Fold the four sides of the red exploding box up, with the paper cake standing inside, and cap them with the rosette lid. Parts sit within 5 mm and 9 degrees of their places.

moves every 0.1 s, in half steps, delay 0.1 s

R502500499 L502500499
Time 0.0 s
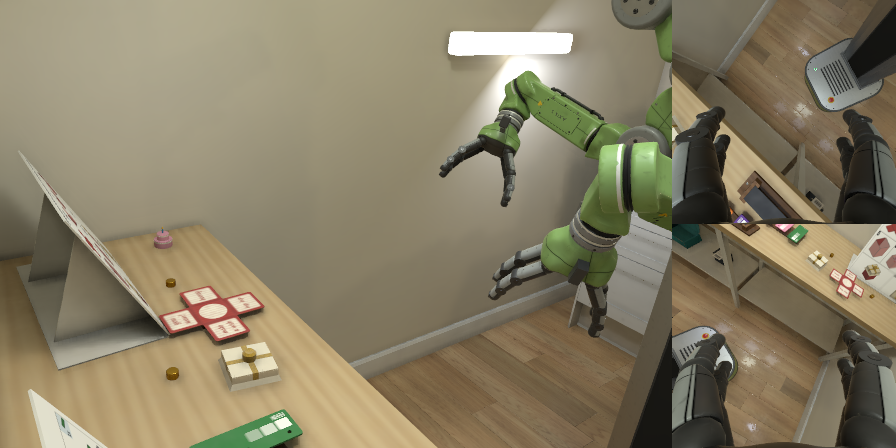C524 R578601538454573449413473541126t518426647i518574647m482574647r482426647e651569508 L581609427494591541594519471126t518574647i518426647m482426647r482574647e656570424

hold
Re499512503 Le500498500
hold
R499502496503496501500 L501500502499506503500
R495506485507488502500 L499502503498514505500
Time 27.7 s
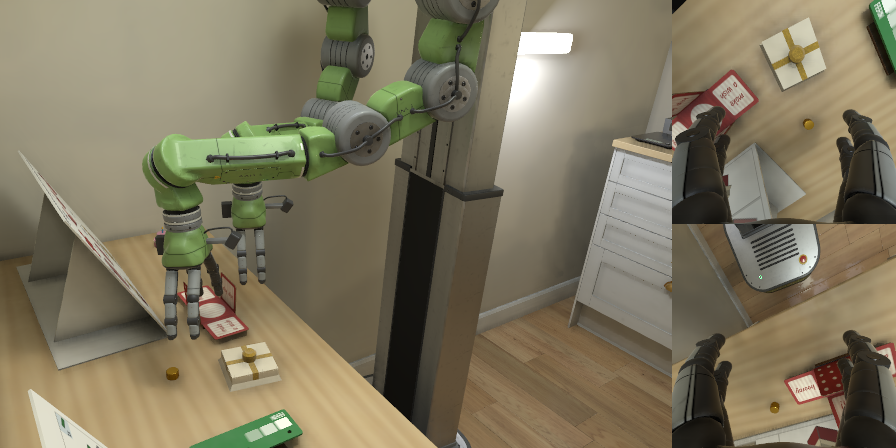C524 R459642514504600508517507402126t518426647i518574647m482574647r482426647e495580576 L445636452512599493494494400126t518574647i518426647m482426647r482574647e509563485

hold
L501498502
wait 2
R491500510501496502500
R475502519501490502500 L503498503500498500500
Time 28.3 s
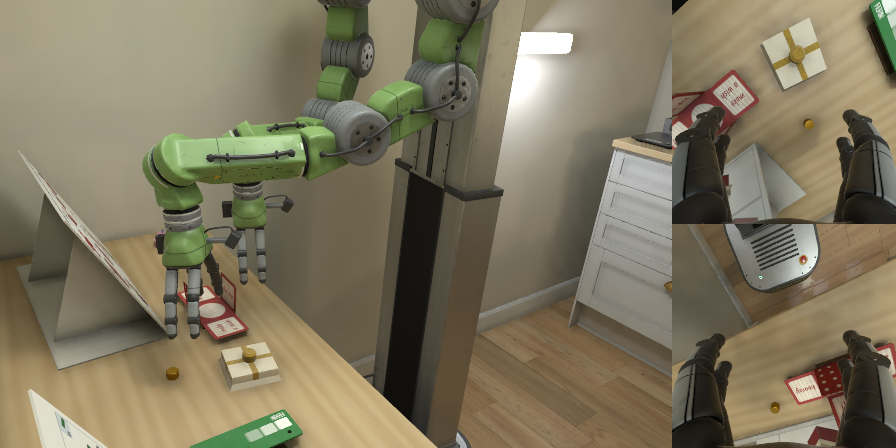C524 R459642514504600508517507402126t518426647i518574647m482574647r482426647e495580576 L445636453512599493494494400126t518574647i518426647m482426647r482574647e509563485

R454504533503484503500 L510498505500490500500
R437504543505478507500 L518500509499482503500
R426506549505474509500 L527502512498474505500
R423506546505472509500 L534500513498466507500
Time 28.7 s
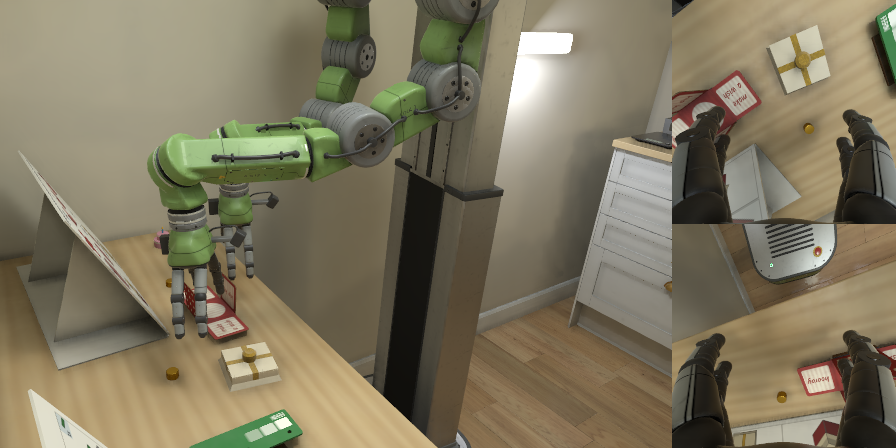C524 R449643521500599510529510405126t518426647i518574647m482574647r482426647e494580577 L447636454511599494503493400126t518574647i518426647m482426647r482574647e511564486

R421508534505472507500 L536498513498464507500
R418512520505474507500 L536500513498464505500
R416516502505476507500 L534502513498464505500
R418518489504478505500 L534502513498464505500
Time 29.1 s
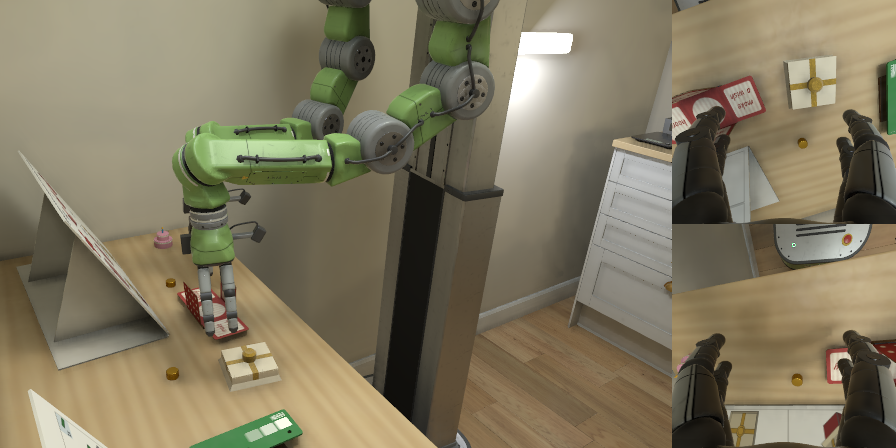C524 R432645527494599513546514413126t518426647i518574647m482574647r482426647e490581576 L454636456508599494529492404126t518574647i518426647m482426647r482574647e519568489

R430516487503482503500 L534502513498464505500
R447514489503486503500 L532502514498466505500
R468520492501492504500 L525508517497472503500
R485524495499496504500 L515516520494480500500
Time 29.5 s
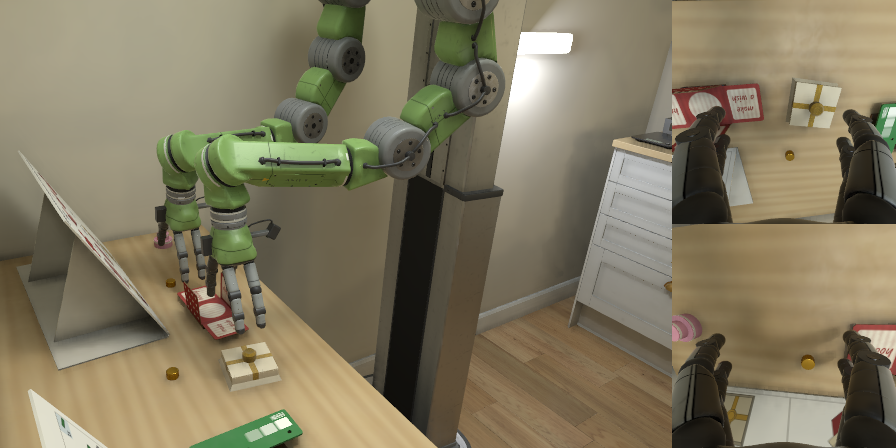C524 R418649525491599514556517419126t518426647i518574647m482574647r482426647e481579569 L460637459506600494552492415126t518574647i518426647m482426647r482574647e528571492

R497526497499498503500 L500532523490488495500
R503522497 L488544527486494490500
R506514492 L484550527486500490500
R507506489 L485548524487502492500
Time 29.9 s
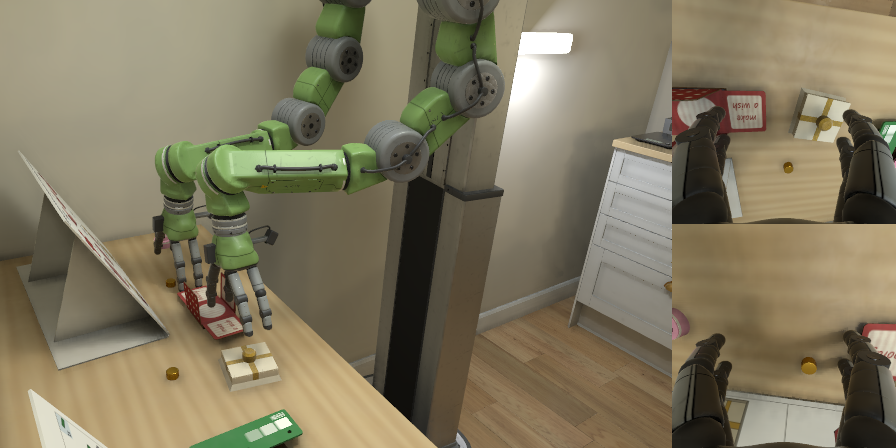C524 R417654524490599514557517420126t518426647i518574647m482574647r482426647e479579567 L460644464511599487558483420126t518574647i518426647m482426647r482574647e527573494

R508502493 L491540516
L495528510497500499500
L500514506
R503500501
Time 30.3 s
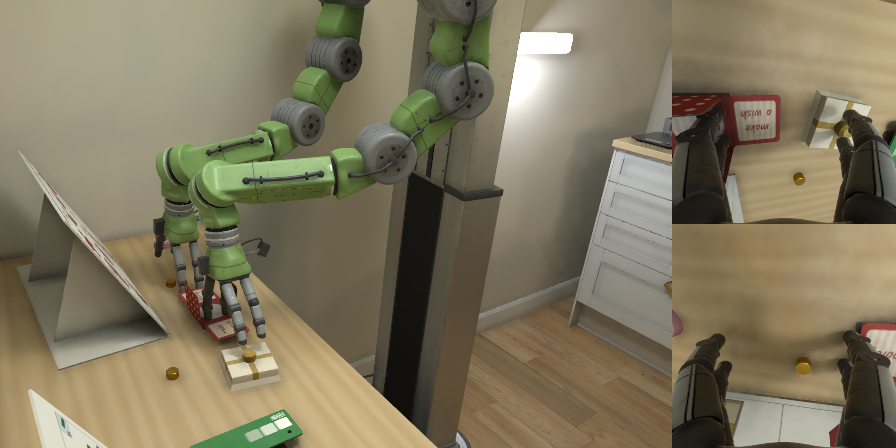C524 R418655522490599513557517420126t518426647i518574647m482574647r482426647e479579566 L458651466513597482557478421126t518574647i518426647m482426647r482574647e523574494

hold
Ri500500499 L504506501
hold
hold
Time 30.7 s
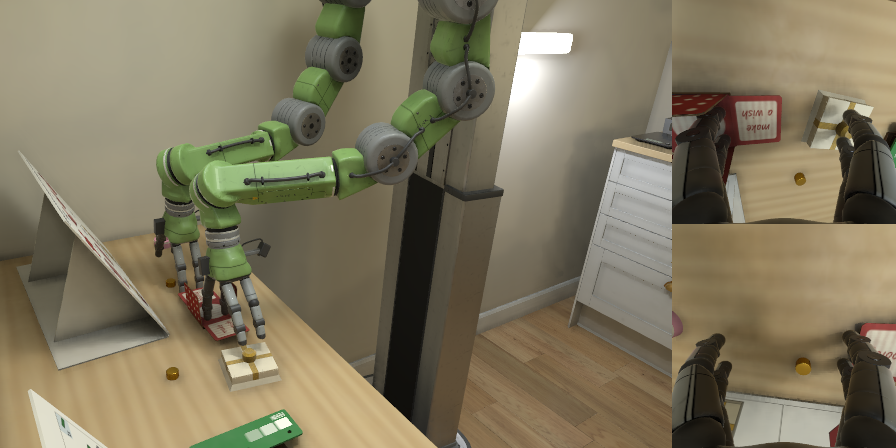C524 R418655522490599513557517420126t518426647i518574647m482573647r482426647e479579566 L458651466513598483557479421126t518574647i518426647m482426647r482574647e523574494

R501500497
R502498495m500501499
R502490495i500501500m500502499
R503478497
R504470494i500503499m500504499
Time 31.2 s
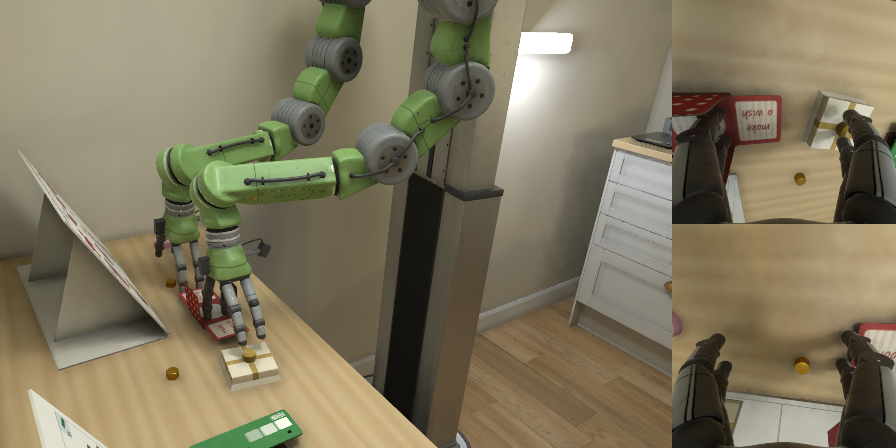C524 R418654522490599514557517420126t518426647i518572647m482572647r482426647e479579566 L458651466512598483557479421126t518574647i518426647m482426647r482574647e523574494

R507466491497500499500i500503499 Li500499500
R512466485497500497500i500504499m500505498
R514466480497500497500 Lm500499500
R517468475497500497500i500506498m500507497
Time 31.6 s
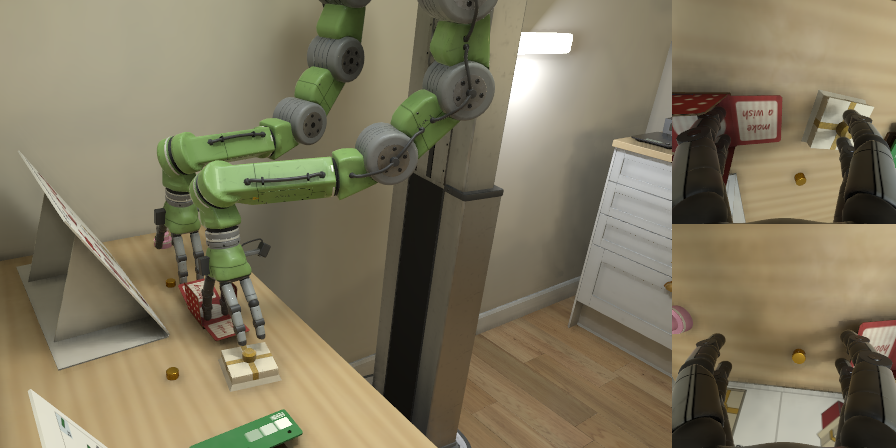C524 R419648520490599513557516419126t518426647i518571647m482571648r482426647e480579566 L458651466513598483557479421126t518574647i518427647m482426647r482574647e523574494

R520472474497500497500 Lm500499499
R522478471497500497500i500501500
R523484469497500497500i500498500 Li500499499
R523494469497500497500 Li500499499
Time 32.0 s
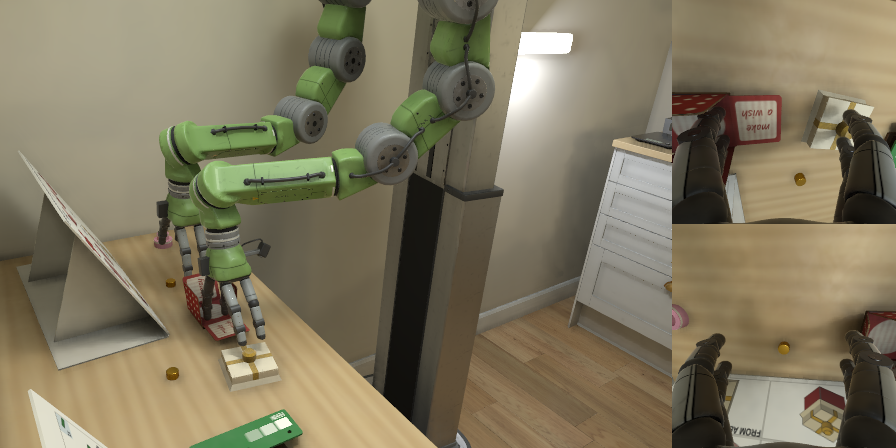C524 R423642515492599510557513419126t518426647i518577646m482577646r482426647e480577565 L458651466513598483557479421126t518574647i518426647m482425646r482574647e523574494

R522506471497500497500i500498500m500498501 Lm500501501
R522514471497500497500
R522516471495500498500m500497501
R519520476495500498500m500498501
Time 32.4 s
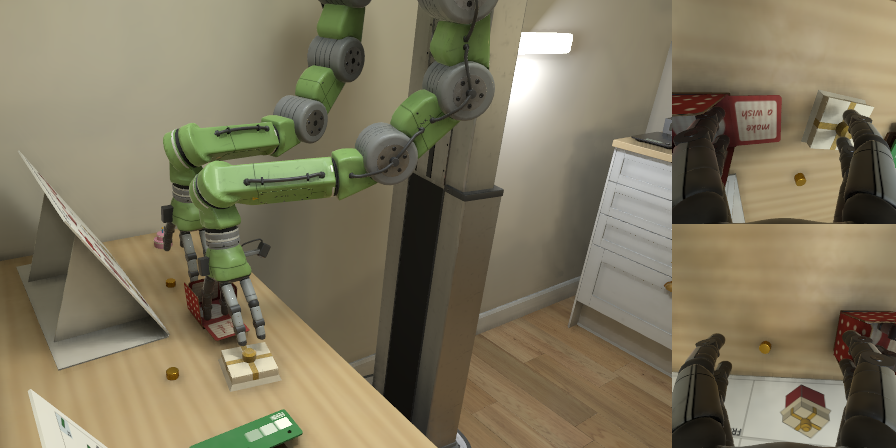C524 R428643508494599508558510419126t518426647i518574646m482575646r482426647e481577562 L458651466513598483557479421126t518574647i518426646m482425646r482574647e523574494

R515522482497500497500
R511518488
R507516491 L506498500499500498500
R505512496 L515470488506500504500m500502501
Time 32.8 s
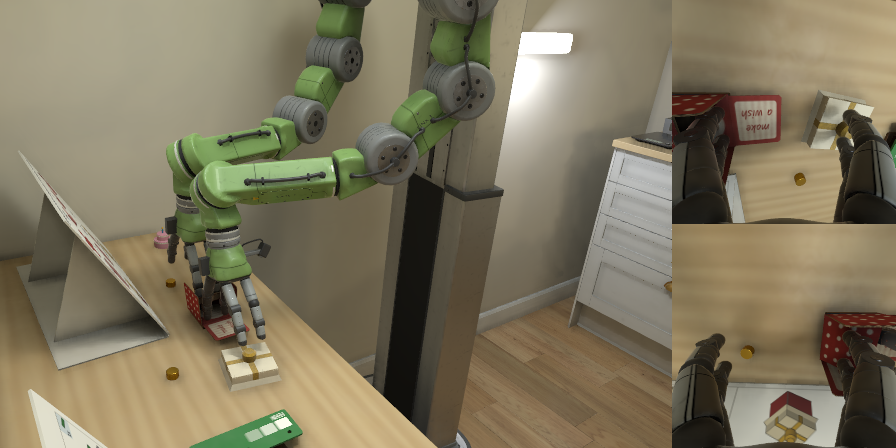C524 R431647504496600506558507419126t518426647i518574646m482573647r482426647e480577561 L458651466512598483557479421126t518574647i518426646m482425646r482574647e523574494

R503510497 L522436473514500510500i500500501
R506518498498500501500 L526420465517500511500m500501500
R506528498 L527428467514500510500m500499500
R504522501 L518456479508500506500i500501500
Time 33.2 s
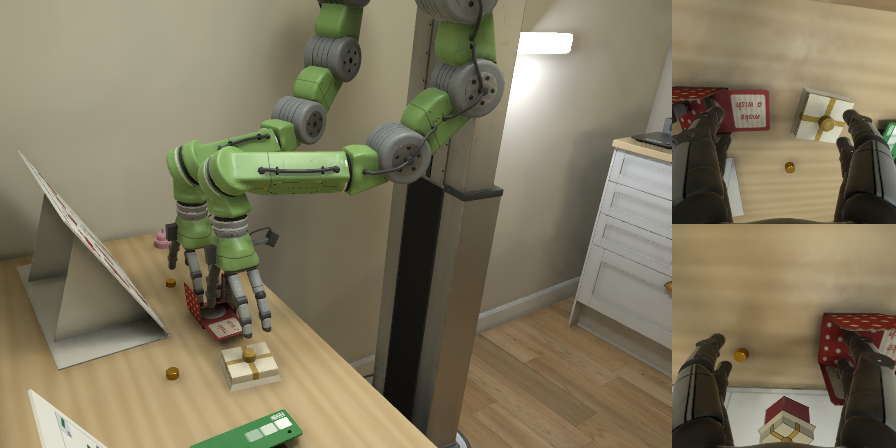C524 R431651503496600506558507419126t518426647i518574646m482574647r482426647e480577560 L461641462507599491558489419126t518574647i518425646m482427647r482574647e530573494

R503510501m500500499 Li500501500
hold
hold
Ri500500501
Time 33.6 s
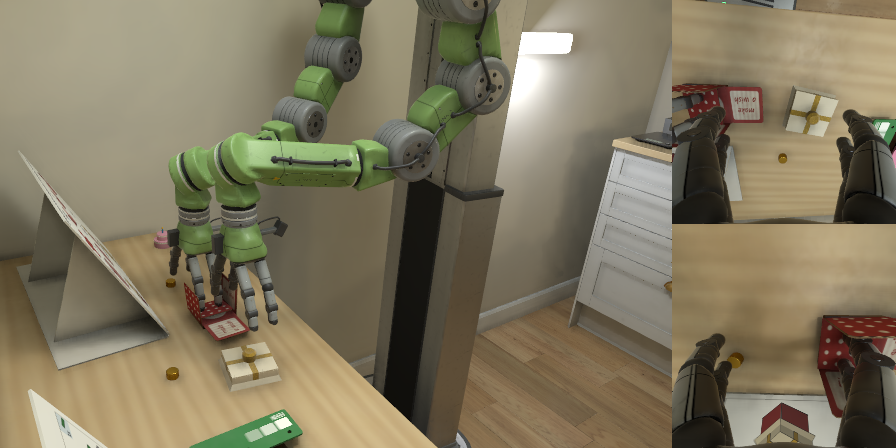C524 R432653502496600504558506419126t518426647i518574646m482574646r482426647e480577560 L463636459504600495558493419126t518574647i518426647m482425647r482574647e531572493

hold
Rm500500501
R503504501
hold
R503502501
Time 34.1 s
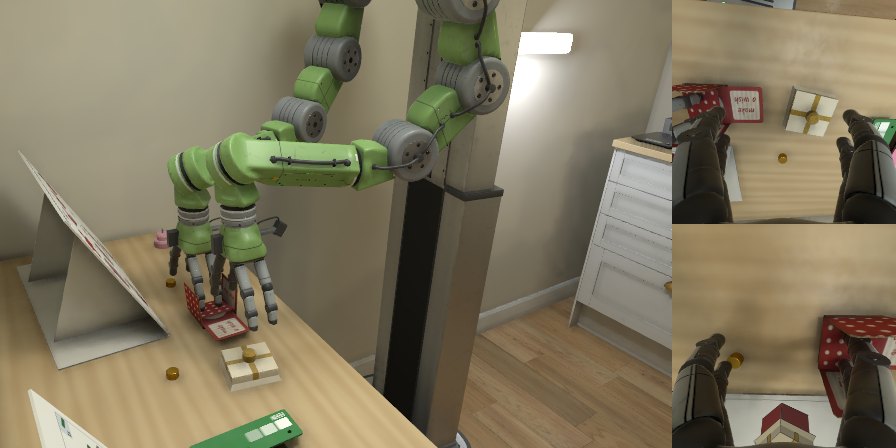C524 R432653502497600504558505419126t518426647i518574647m482575647r482426647e480577560 L463636459504600494558493419126t518574647i518426647m482425647r482574647e531572493

R501490504
R498474507m500499500
R491462516
R484460527
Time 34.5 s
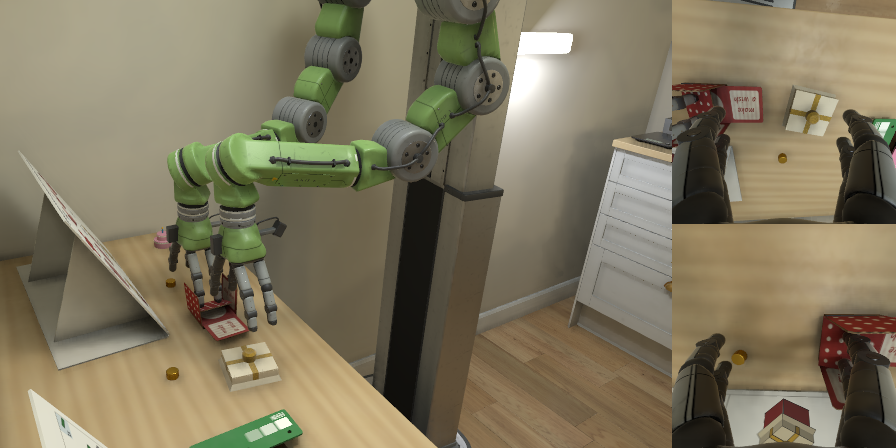C524 R431650503496600505558506419126t518426647i518574647m482574647r482426647e480577560 L463636459504600495558493419126t518574647i518426647m482425647r482574647e531572493

R475468543
R468474549
R472480542 L501498502
R482484527
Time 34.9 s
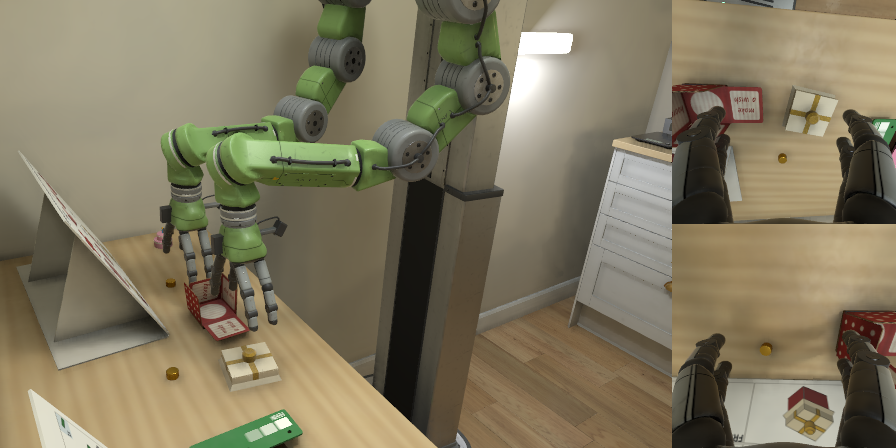C524 R426643511496600505558506419126t518426647i518574647m482573647r482426647e481577564 L463636459504600495558493419126t518574647i518426647m482425647r482574647e531572493

R492490513
hold
hold
hold
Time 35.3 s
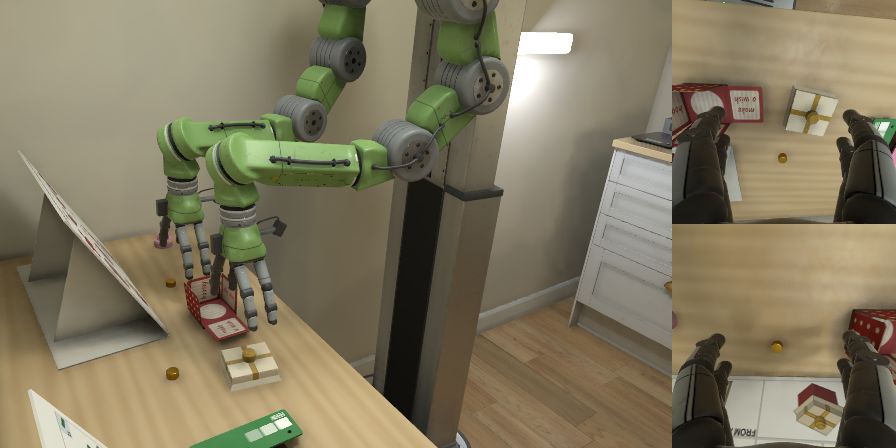C524 R424642514496600505558507419126t518426647i518574647m482573647r482426647e480577566 L463636459504600495558493419126t518574647i518426647m482425647r482574647e531572493

R502482499506500504500 L506508494
R505466496511500507500 L512518485497500499500
R511454488514498510500 L520534474495500498500
R516456480517498513500 L528546465494500496500
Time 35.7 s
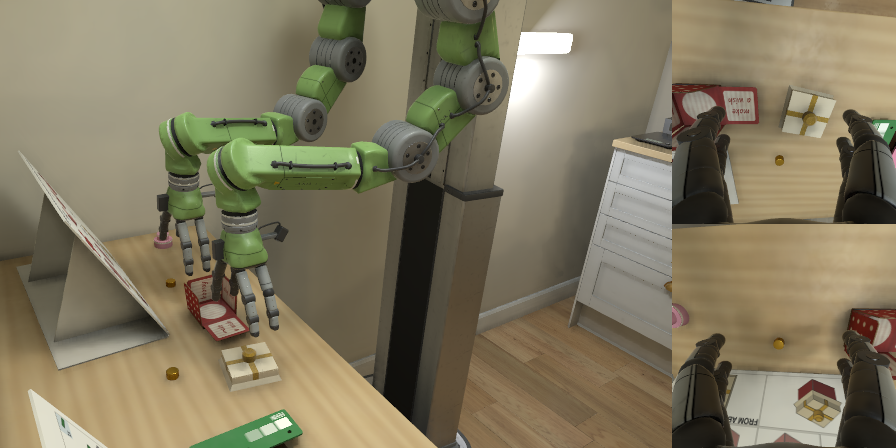C524 R424638513493599510557512419126t518426647i518574647m482573647r482426647e480576565 L464638457505600494558492419126t518574647i518426647m482425647r482574647e532572493

R525464468519500512500 L529550462494500496500
R532476457519500510500 L526546465493500498500
R530492458514500510500 L517542477495500498500
R525508468512500509500 L511538488
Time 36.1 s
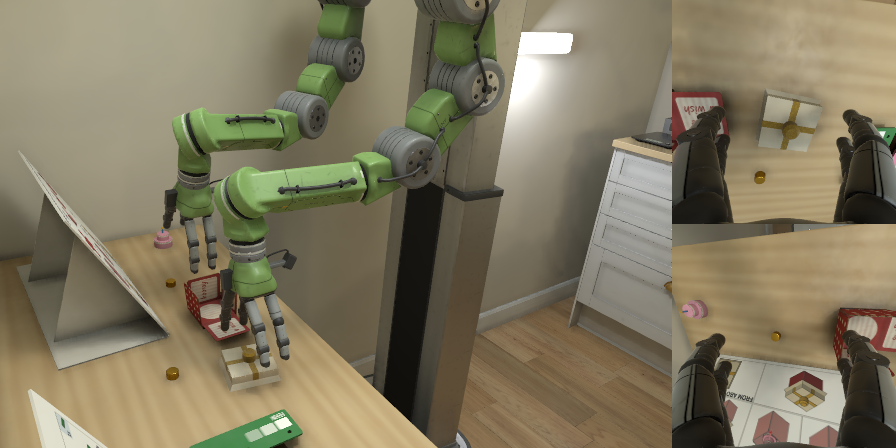C524 R429631506484596523556528422126t518426647i518574647m482573647r482426647e481573558 L470649450508599490558487419126t518574647i518426647m482425647r482574647e532575492

R516528484 L505532496
R507546495503500501500 L503526501
R501566504 L501514504
R498574507 L501504504498500501500
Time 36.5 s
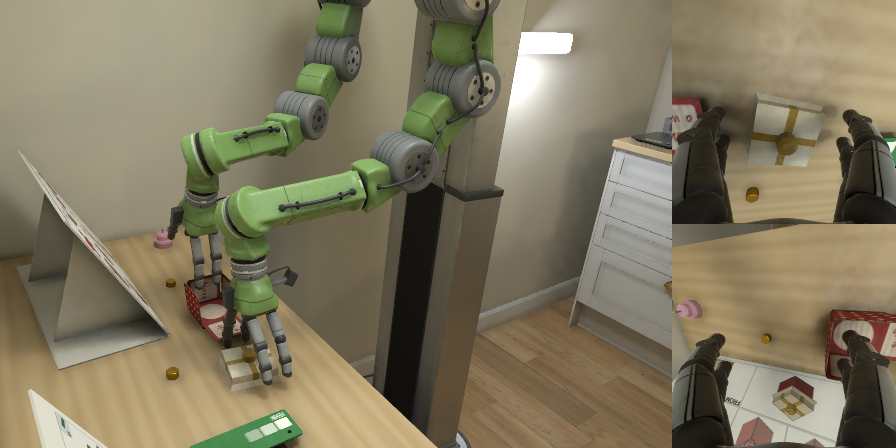C524 R432638503481594527555533423126t518426647i518574647m482573647r482426647e482572553 L470655448509599490558486420126t518574647i518426647m482425647r482574647e531576491

R500562506
R501542502
R502520499 Lm500501499
R501512504m500501500
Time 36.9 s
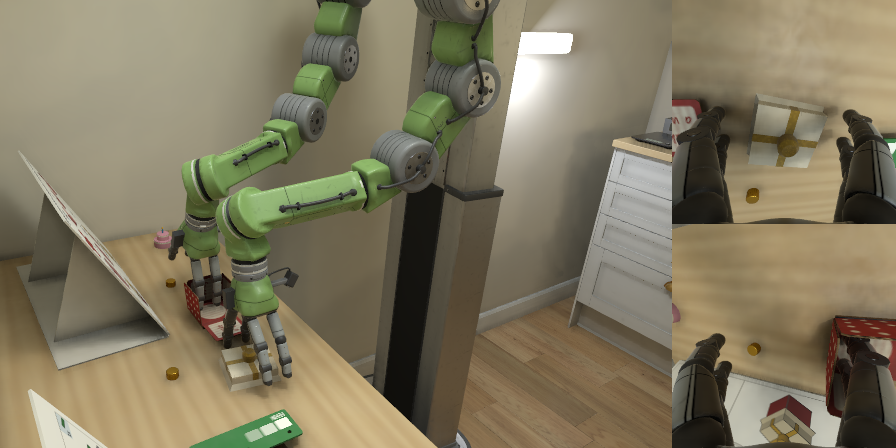C524 R431649503481595527556532423126t518426647i518574647m482573647r482426647e481573552 L471655448508599489558486420126t518574647i518426647m482426647r482574647e532576492

Ri500501499
R502510506 Lm500499500
hold
Rm500502499
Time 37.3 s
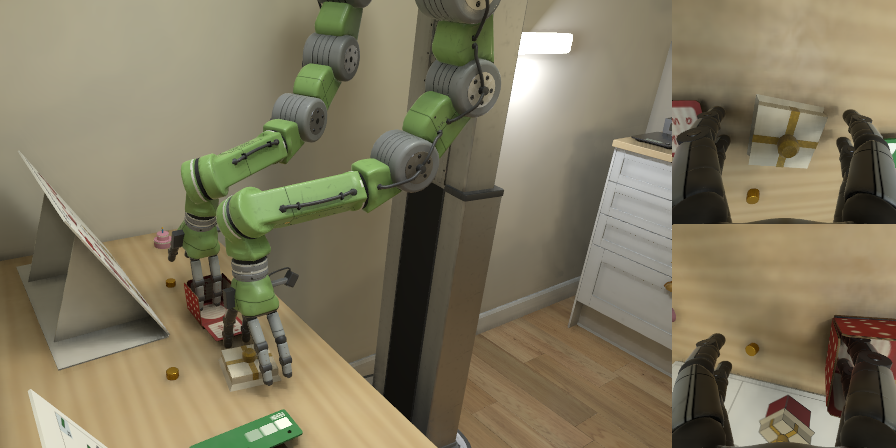C524 R431649503482595525556531423126t518426647i518573647m482573647r482426647e480574552 L471655449508599489558486420126t518574647i518426647m482426646r482574647e531576491

Ri500502499 L500500500
L499502498
hold
L500500500
hold
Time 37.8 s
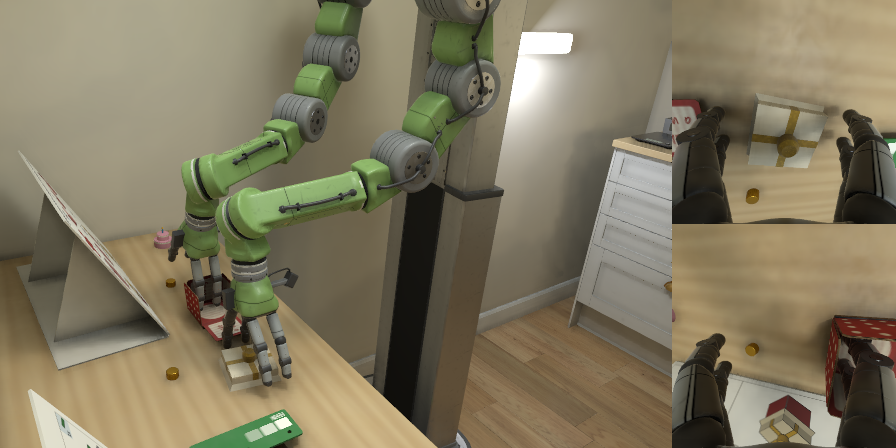C524 R431649503482595525556530423126t518426647i518574646m482573647r482426647e481574553 L470655448508599489558486420126t518574647i518426647m482426646r482574647e531576491

Rm500502500
L497500503m500501500
L493500511i500501500
Rm500503499 L492494513
Ri500499501 L495484510
L496474506
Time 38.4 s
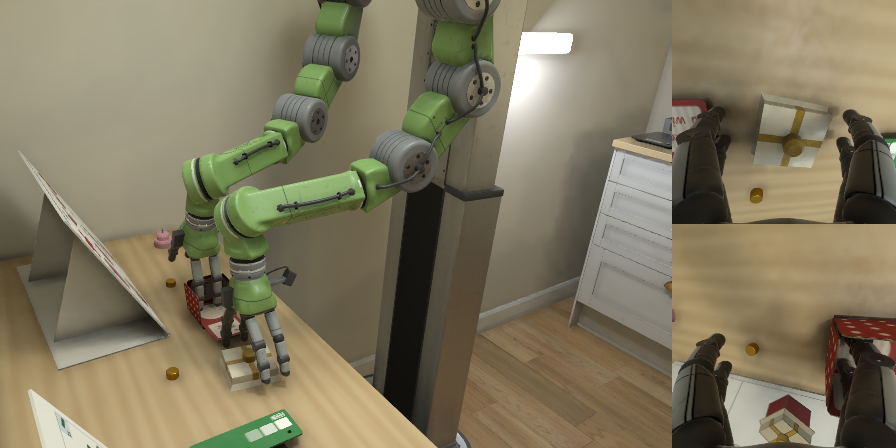C524 R431649503482595524556530423126t518426647i518575646m482573647r482426647e481574553 L469655450508599489558486420126t518574647i518427647m482427647r482574647e531576492

R502510506503502501500m500504498 L496468508503500501500i500497499m500497500
R502512506502502499500 L493468511505500502500m500497499
R500512506499500498500 L489466517505500502500m500496499
R500512506499500498500 L486470522505500502500i500496498
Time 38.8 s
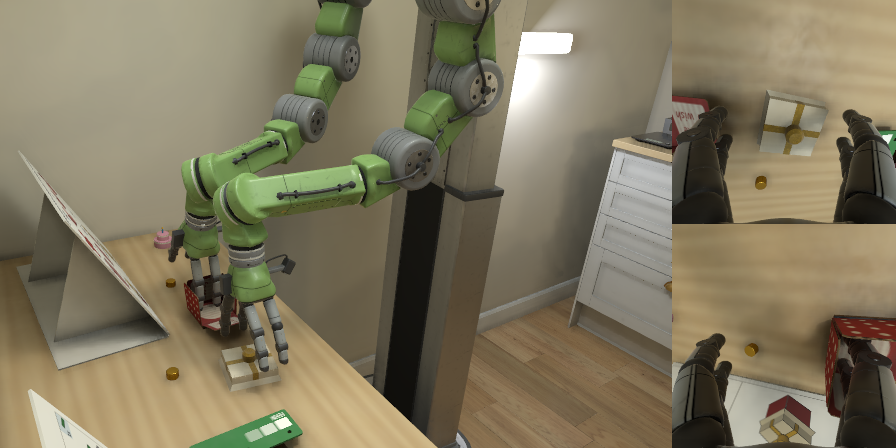C524 R431649503483596523556529422126t518426647i518574647m482573647r482426647e481574553 L468649451507599490558488419126t518574647i518428647m482428648r482574647e532575492

R500512506499500498500m500505498 L483472525503500503500i500496498m500496498
R502512506499502498500i500499500 L480476528503500503500
R502512506499502498500 L479480531505500502500i500498499m500500499
R502512506499500498500 L477490531505500502500i500500501m500501501
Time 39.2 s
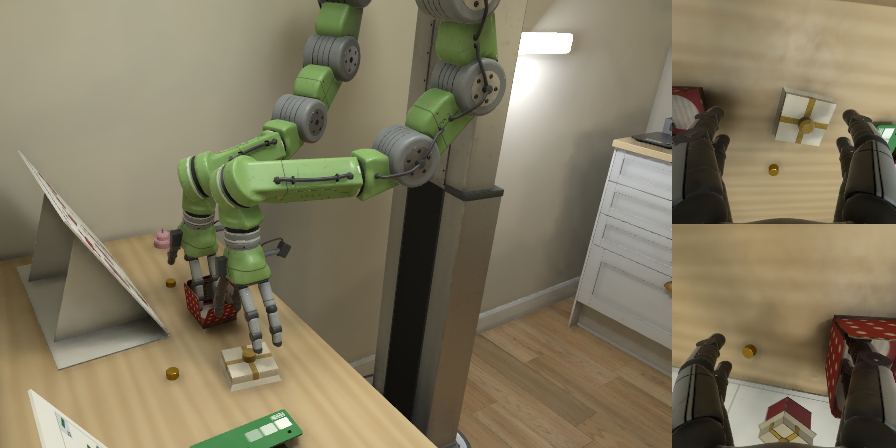C524 R431650503486597520557524421126t518426647i518575646m482573647r482426647e480575555 L465644456505600492558491419126t518574647i518425646m482425646r482574647e532574493

R502512506499500498500 L479500531505500502500i500501501m500501501
R502512506499500498500 L479510531503500503500
R502512506499500498500 L479516531503500503500
R502512506499500498500i500498501m500505498 L482520527506500504500
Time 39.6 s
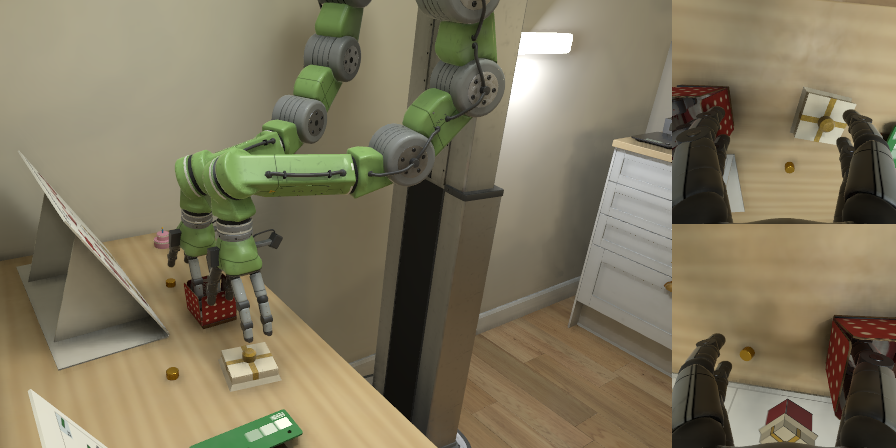C524 R431651504488598516557520421126t518426647i518575646m482574647r482426647e480575557 L460643463503600495558494419126t518574647i518426647m482426647r482574647e530574493

R504510505499502498500 L485522524
R503510503 L489522517503500503500
L492518513
R499484509i500498501m500499500 L494512508500500500500
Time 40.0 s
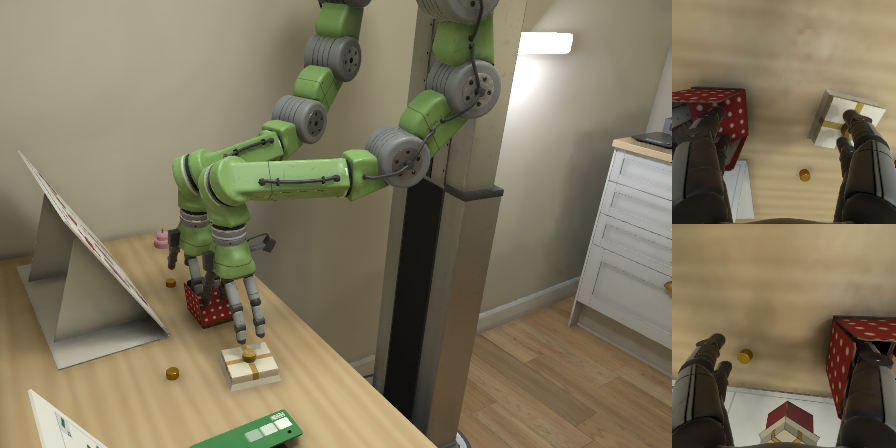C524 R431652504490599513557516420126t518426647i518574646m482577645r482426647e480576558 L457648468502600498558498419126t518574647i518426647m482426647r482574647e528575493

R493444517 L498510507495500498500m500499499
R484410520m500501500 L499508504492500494500
R485404524i500501500m500501500 L499506504492500494500m500499499
R483428529m500499501 L498508507492500496500
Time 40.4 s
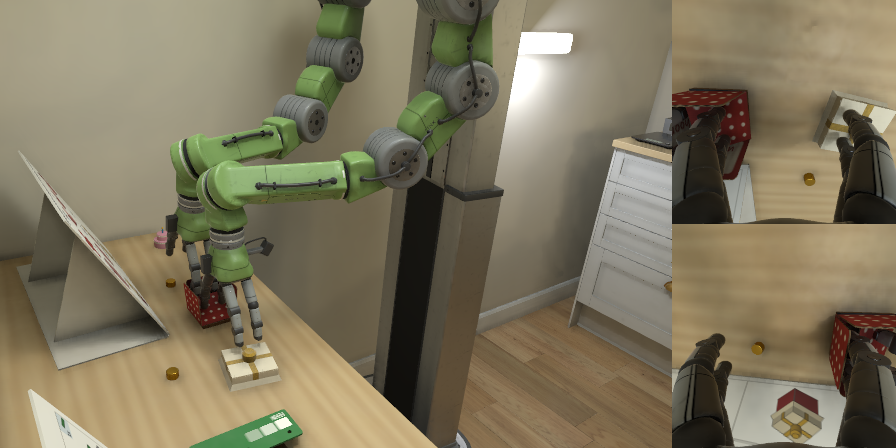C524 R429643506490598514557517420126t518426647i518573647m482576646r482426647e481575560 L456650468503600496558495419126t518574647i518426647m482426647r482574647e527576494

R478462535502500499500m500498501 L500514506492500494500
R482482532 L501514504492500494500
R490480520500500500500
R502474512496498501500t500506500i500494500m500494500r500505500 L500504500
